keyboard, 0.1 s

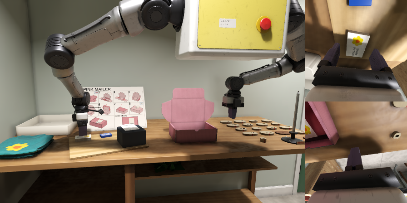R 425 225 994, 0 100 0, 99 0 14, 0. L -367 308 976, 1 100 0, 33 0 -94, 81. Base. Camera 366, 0 15 99, 100 -1 0

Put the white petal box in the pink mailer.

L> d1 f9 x3
